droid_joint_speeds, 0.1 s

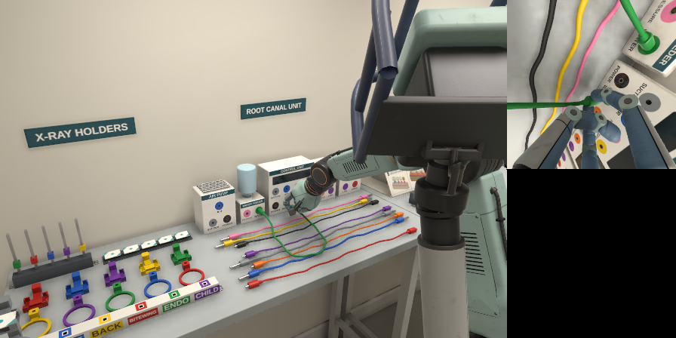R joints -3 1 104 -14 21 17, 608 9 40, 66 -4 -75, 75 -4 66, 20, tips 0 29 102, 12 1 144, -13 2 145. Torso joints 20. Base. Camera -197 583 553, 83 -44 -36, -47 -88 -2

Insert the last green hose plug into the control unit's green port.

[0.00, 0.06, -0.10, 0.03, 0.03, -0.03, 0.96, 0.000, 0.000, 0.000, 0.000, 0.000, 0.000, 0.000, 0.000, 0.000, 0.000, 0.000, 0.000, 0.00]
